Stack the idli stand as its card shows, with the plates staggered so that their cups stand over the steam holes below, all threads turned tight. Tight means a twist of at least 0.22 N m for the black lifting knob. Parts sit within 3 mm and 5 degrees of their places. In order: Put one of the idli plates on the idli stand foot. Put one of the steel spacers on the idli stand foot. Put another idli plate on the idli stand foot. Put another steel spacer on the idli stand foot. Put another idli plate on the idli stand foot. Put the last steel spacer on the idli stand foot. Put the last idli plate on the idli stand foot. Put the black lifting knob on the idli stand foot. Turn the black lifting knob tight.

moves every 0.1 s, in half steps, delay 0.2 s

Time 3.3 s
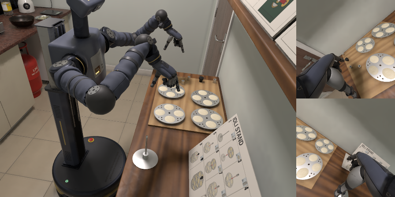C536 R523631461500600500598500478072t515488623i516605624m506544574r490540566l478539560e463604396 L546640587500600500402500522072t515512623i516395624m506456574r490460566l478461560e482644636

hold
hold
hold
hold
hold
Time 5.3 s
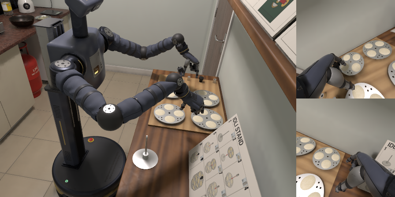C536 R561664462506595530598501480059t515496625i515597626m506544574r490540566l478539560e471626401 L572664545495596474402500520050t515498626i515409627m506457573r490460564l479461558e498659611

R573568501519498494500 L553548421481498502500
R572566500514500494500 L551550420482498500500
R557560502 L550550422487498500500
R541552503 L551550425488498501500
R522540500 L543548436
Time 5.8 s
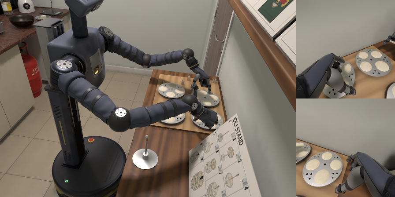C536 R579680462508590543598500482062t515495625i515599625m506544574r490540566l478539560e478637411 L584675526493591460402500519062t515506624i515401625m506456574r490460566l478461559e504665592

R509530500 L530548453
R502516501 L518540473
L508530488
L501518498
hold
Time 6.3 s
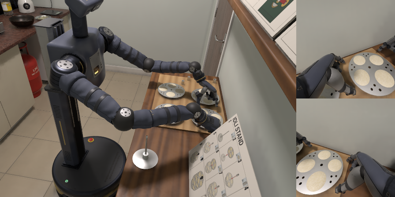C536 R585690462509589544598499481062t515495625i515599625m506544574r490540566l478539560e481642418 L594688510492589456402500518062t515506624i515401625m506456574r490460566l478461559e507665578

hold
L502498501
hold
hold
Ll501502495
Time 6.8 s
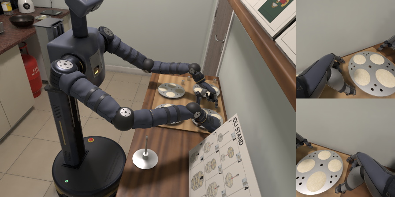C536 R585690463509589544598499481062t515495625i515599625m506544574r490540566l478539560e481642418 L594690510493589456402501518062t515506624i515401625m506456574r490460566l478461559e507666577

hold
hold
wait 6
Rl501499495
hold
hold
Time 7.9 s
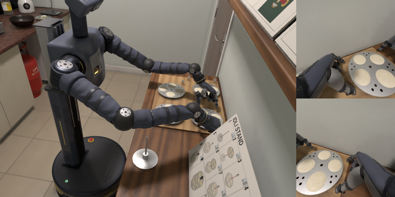C536 R585690463509589544598499481062t515495625i515599625m506544574r490540566l478539560e481642417 L594690510493589455402501518062t515506624i515401625m506456574r490460566l479463554e507666577

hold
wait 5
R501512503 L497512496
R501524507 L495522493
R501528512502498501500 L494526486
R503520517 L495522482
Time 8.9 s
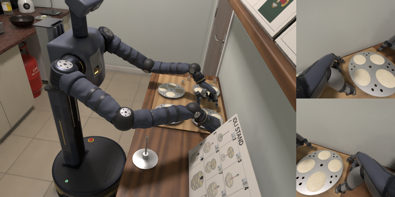C536 R585691463509589544598499481062t515495625i515599625m506544574r490540566l479538555e481642418 L594691510493589455402501518062t515506624i515401625m506456574r490460566l479463554e506666577

R502510519 L495514482
R502504519 L495504482
R502500519 L497500483
R503500517 L497500483
Rt502500500 L497500487t502499500
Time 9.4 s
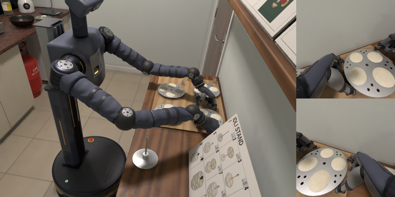C536 R586695467509589545598499482062t515494624i515599625m506544574r490540566l479538555e482644421 L593695506492589456402501518062t515506624i515401625m506456574r490460566l479463554e506668574

R502498510 L498498490498500499500t504499501
R500486509t505501501 L497486492t505499501
R500468509501500498500 L496468491
R497444505 L494442490
R488426501 L487426485
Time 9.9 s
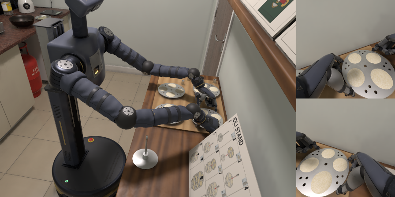C536 R586695468508589544598500482064t512493624i513601625m506544574r490540566l479538555e483644422 L593694504493589456402500517065t511508624i513400625m506456574r490460566l479463554e506667573

R470416485501502498500t505501500 L470416470500502500500
R449420468500504500500t506500500i502498501 L450420453500504500500
R427434453502508501500 L435434437498510499500
R415450447503512499500 L430450430498514499500
R410462447502514501500 L427460426499518502500e504494475
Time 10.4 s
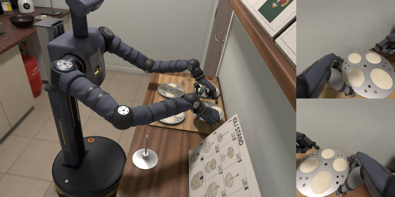C536 R580677464510589544598499480065t512492624i513601625m506544574r490540566l479538555e479636412 L587677500493589456402501518065t511508624i513399625m506456574r490460566l479463554e508664573

R410464447502516501500 L430462425499518502500e511484483
R410464447502516501500 L430462425497518501500e514478485
R408464448500516500500 L427464426498520499500e510482476
R408462448500516500500 L426464425500520500500
R409466446502516501500 L425464422500520500500
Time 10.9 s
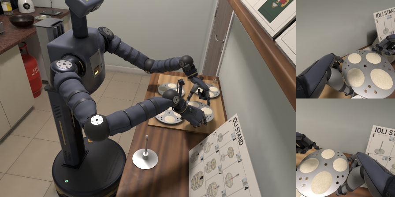C536 R558667448516589542594499466066t512491623i513601625m506544574r490540566l479538555e458632392 L570667482486589457405501532065t511508624i513399625m506456574r490460566l479463554e510662569

R409470446502516501500 L425466422497520501500
R407472445502518501500 L425472422497520501500
R406476447502518501500 L423476422500520500500
R406480447502516501500 L422478419500520500500
R405486444499516502500 L420484418498520499500e500478451
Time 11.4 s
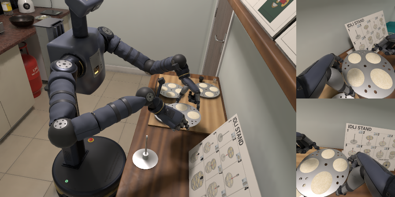C536 R534659432523589539587499451066t512491623i513601625m506544574r490540566l479538555e434627380 L551659464479589460412501547065t511508624i513399625m506456574r490460566l479463554e510659558

R405490444499518502500 L418488417497520501500e510462467
R407494445502516501500 L417492419497518501500e516448472
R409496444502514501500 L417496421497514501500e515442470
R418500446500508500500 L417500428500510500500e511442470
R430506452 L426504439e508444470
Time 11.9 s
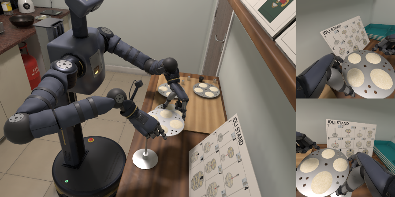C536 R509656415529589535578499437066t512491623i513601625m506544574r490540566l479538555e403620378 L532656444473589464421501562065t511508624i513399625m506456574r490460566l479463554e512651547

R455520469 L447518458497502501500e505462485
R478532487 L471532477e504482497
R496532500 L487532491e504490502
R502524505 L493522496e503496504
R501512507 L493508496e502496501
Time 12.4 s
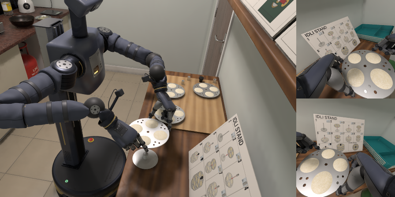C536 R493660404530589533575499434066t512491623i513601625m506544574r490540566l479538555e382614384 L517660431472589465424501565065t511508624i513399624m506456574r490460566l479463554e514639543

hold
L493498496
hold
hold
R501500507501500498500 L493500496500502500500
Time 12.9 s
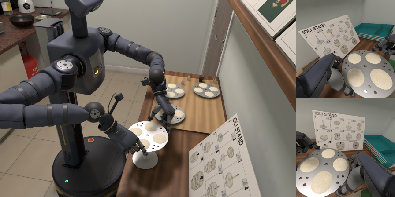C536 R493664403530589533575499434066t512491623i513601625m506544574r490540566l479538555e381614384 L517663431471589465424501565065t511508624i513399624m506456574r490460566l479463554e514639544

R500502509 L492502498e503488499
R500506509 L492504498e504484504
R503506508 L493504496e504486502
L495502497e502492501
hold
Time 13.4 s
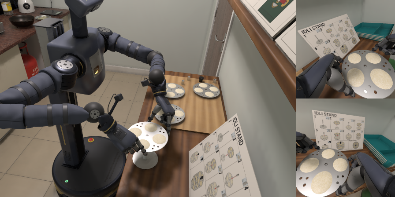C536 R493665404531589533575499434066t512491623i513601625m506544574r490540566l479538555e381614384 L517664431471589466424501565065t511508624i513399624m506456574r490460566l479463554e515637544

L493498496
hold
R502502505500500500500 L493500496
R502516505 L494514495e500498500
R501534507 L494532495e502492501
R503550508 L495550497e499508502
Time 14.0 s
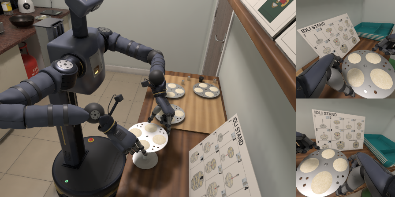C536 R493665404531589533575499434066t512491623i513601625m506544574r490540566l479538555e381614384 L517665431471589466424501565065t511508624i513399624m506456574r490460566l479463554e515636544

R504562506 L495562497e495528502
R504568506 L493570496e491538500
R502568505 L494568495497502501500e489538499
R501564507 L493562496e489534499
R503556508 L493554496
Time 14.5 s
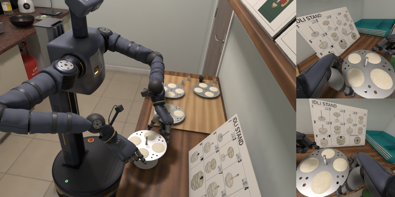C536 R493679404530589533575499433066t512491623i513601625m506544574r490540566l479538555e385616383 L517679431471589466424500565066t511508624i513399624m506456574r490460566l479463554e515640545

R503538508 L493538496
R502520505 L493522496
R500506504 L496508498
R497500501 L499500502e496512503
R494498495 L503498508e498512508
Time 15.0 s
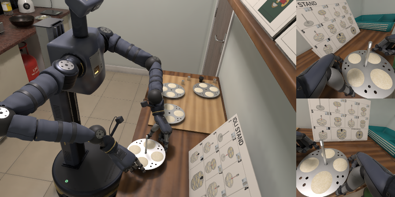C536 R493692404531589533575499433066t512491623i513601625m506544574r490540566l479538555e389617381 L517692431471589465425501566066t511508624i513399624m506456574r490460566l479463554e513647546

R489498490 L507498513
R485498486 L514498516
R484500483 L515498519
R490500488 L509498513
hold
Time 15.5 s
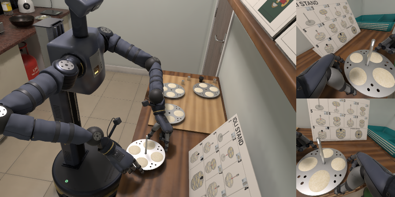C536 R491692402531589533575499434064t517492624i515599626m506544574r490540566l479538555e387616382 L519692434471589465425501566063t516507625i515400625m506456574r490460566l479463554e513648548

L502500501
hold
R498496499 L501494503t499496500i501506500l500498505
R493488492 L508472511t499489500i501513500
R486472484 L518454522t499489500i500512500
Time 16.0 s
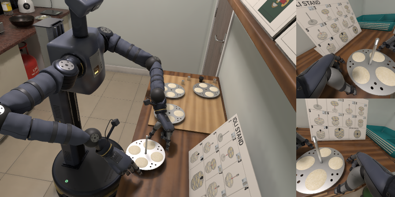C536 R489692400531589533575499434064t517492624i515599626m506544574r490540566l479538555e385615383 L520692435471589465425501566063t516506625i515401625m506456574r490460566l479463554e513648550

R479450479 L522452538t499490500i499512500
R475430474 L521466553500498500500t500490499i500506500
R472416471 L528480574500496500500t500490500i500505500e515486570
R472414471 L534494593502494501500t500501500i500501500
R478424473e463458531 L536500603503490499500t500491500i501514499m500500498r500500499l500500499
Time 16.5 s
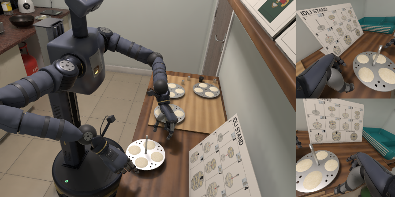C536 R486684396531589533575499434064t517492624i515599626m506544574r490540566l479538555e378609386 L524683441471589465425501566042t515494625i515416625m506456574r490460566l479461559e516644557

R484438479502500501500 L536500603503488499500t500498500i500503500m500500499r499500500l500500501
R487456485 L536500603503488499500m500501500r499500500
R490472488 L536502603504488500500t500501500m500500501r500500501l500500501e489490590
L538500604504488500500e485484589
R498496499 L539498602503488499500r501500500e481484584
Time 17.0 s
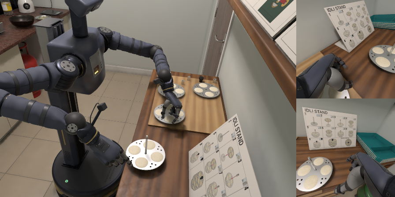C536 R480664389530589533575499434064t517492624i515599626m506544574r490540566l479538555e369599394 L534682469475590464419501558030t515485625i515424625m506456574r490460566l479461560e517643581

R500500500 L539500602503488499500t500499500
L537500601504488500500
L536500603504486500500
L536500603503486499500
L536500603503488499500e462482568
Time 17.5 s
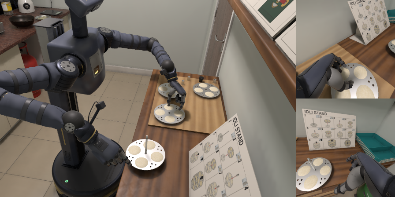C536 R479662388530589534575499434064t517492624i515599626m506544574r490540566l479538555e368599394 L544682496480591464412500548031t515485625i515422625m506456574r490460566l479461560e511640604

L539500602503488499500e463478562
L539500602503486499500e461480556
L539500602503486499500e461480552
L538500604504488500500e461482548
L536500603503488499500
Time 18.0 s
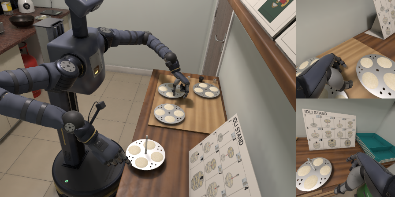C536 R479662388530589534575499434064t517492624i515599626m506544574r490540566l479538555e368599394 L554682524486592464407500537030t515484625i515422625m506456574r490460566l479461560e501635622

L536500603503486499500
L536500603503486499500
L539500602503488499500
L539500602503488499500
L537500601503488499500
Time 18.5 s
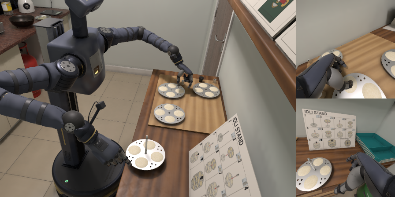C536 R479662388530589534575499434064t517492624i515599626m506544574r490540566l479538555e368599394 L565682551491593465403500525030t515484625i515422625m506456574r490460566l479461560e490632633

L536500603503490499500
L539500602e488488510
L537502596
L532510585
L523520565
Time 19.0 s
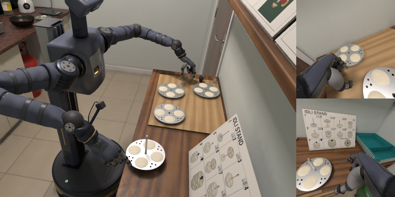C536 R479662388530589534575499434064t517492624i515599626m506544574r490540566l479538555e368599394 L575682578494594466401500517030t515484625i515422625m506456574r490460566l479461560e484629638

L514526538
L507524517
L502516505
hold
hold
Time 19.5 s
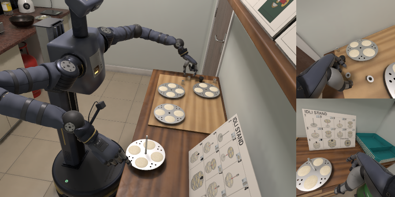C536 R479662388530589534575499434064t517492624i515599626m506544574r490540566l479538555e368599394 L580687593494594466401500517030t515484625i515422625m506456574r490460566l479461560e484631638

L500502500t500499500i500501500
L499512502t500490500i500509500
L497522501t500488500i500512500
L498524499t500488500i500512500
L500520500t500488500i501512500
Lt500498499i500503499
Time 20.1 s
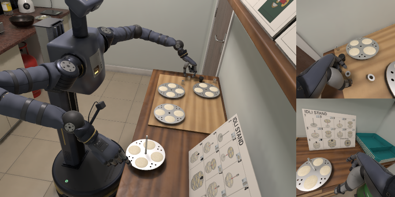C536 R479662388530589534575499434064t517492624i515599626m506544574r490540566l479538555e368599394 L580690594494594466401500517020t515477625i515429625m506456574r490460566l479461560e484632638

Lt500492498i501508498m500500498r500500498l500500498
Lt501487495i502512495m500500497r500500497
Lt501483495i502515495l501500497
L500500500m500500497r500500497
L500498500m500500497r500500497l501499497
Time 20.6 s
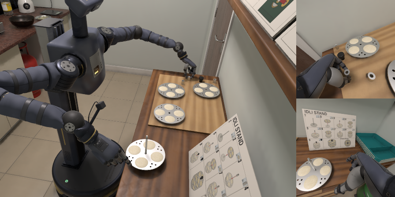C536 R479662388530589534575499434064t517492624i515599626m506544574r490540566l479538555e368599394 L580692594494594466401500517007t515469624i516438625m506456573r491460565l479461558e484633637

L499484497m500500497
L496468491m500500497r499500497l500500498
L486456469m500500497r499500497l500500498
L475452443
L467452423502504501500m500500497r500499497l500499498
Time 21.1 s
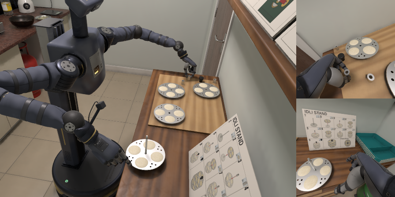C536 R479662388530589534575499434064t517492624i515599626m506544574r490540566l479538555e368599394 L580689593494594466401500517006t515468624i515439624m507456568r490460561l479460555e484632638

L462454414502506501500
L462454410500510500500
L462454410500512500500m500499498r500499499l500499499e515484492
L462454410500514500500
L464454411500514500500
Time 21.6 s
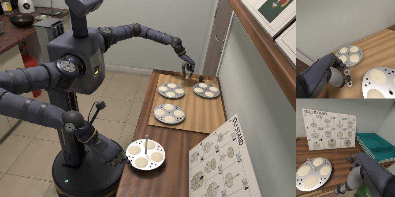C536 R479662388530589534575499434064t517492624i515599626m506544574r490540566l479538555e368599394 L571677573493594467402500521006t515468624i515439624m507456565r490459557l479459552e484629638

L462456410499514502500r500499499l500500499
L462454410499514502500
L462454410500516500500
L462454410500516500500
L463458408499514502500
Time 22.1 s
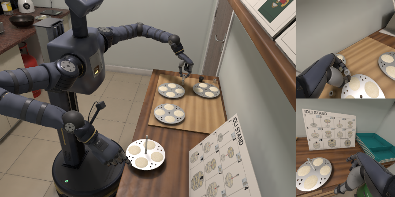C536 R479662388530589534575499434064t517492624i515599626m506544574r490540566l479538555e368599394 L561665549489594468405500532006t515468624i515439624m507455563r490458556l478458551e490626634

L461462407497514501500e545484455
L460470404498514499500e545484451
L460474404500514500500
L459482402500514500500
L459488402500514500500
